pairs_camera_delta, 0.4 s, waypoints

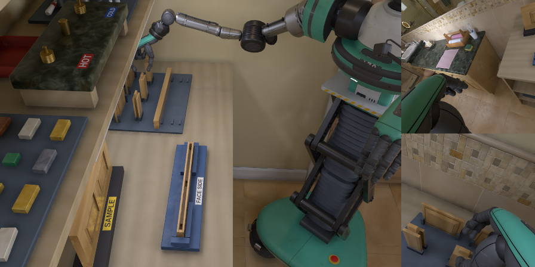R -231 -256 1450, -3 91 40, -100 -6 5, 39, tips 15 20 124, 24 74 126, 6 74 125, -9 40 66, -21 39 60. L 351 43 745, 1 73 69, 70 -49 51, 96, tips 15 12 123, 21 -106 124, 4 -106 125, -13 -107 122, -28 -104 102. Base. Camera 1836, 0 -73 -69

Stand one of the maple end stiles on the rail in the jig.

R: position x=-3 y=+25 z=+32 rotation rx=+0.5 ry=+0.4 rz=+0.4 grip=-9 thumb thumb_x=+0 thumb_y=+4 thumb_z=+0 index index_x=+0 index_y=-6 index_z=-1 middle middle_x=+0 middle_y=-5 middle_z=+0 ring ring_x=+0 ring_y=+0 ring_z=-1 little little_x=+1 little_y=+0 little_z=+0 | L: position x=+0 y=+0 z=+0 | base forward=+0 left=+0 turn_left=+0.0
